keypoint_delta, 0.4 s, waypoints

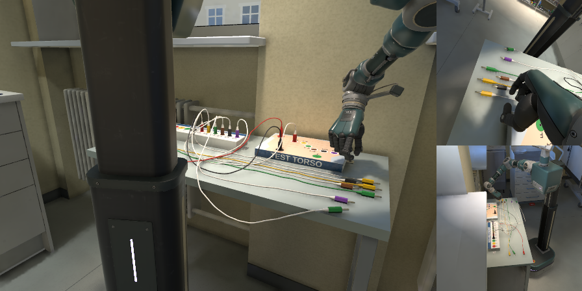R 381 281 715, 19 98 -7, -72 9 -68, 10, tips 17 29 106, 18 65 108, 7 44 74, -10 40 66, -22 39 60. Base. Camera 338, 0 32 95, 100 -1 0

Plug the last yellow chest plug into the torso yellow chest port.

R511548482522490467522485455t500500500i500500500m500500500r500500500l500500500 B500500500
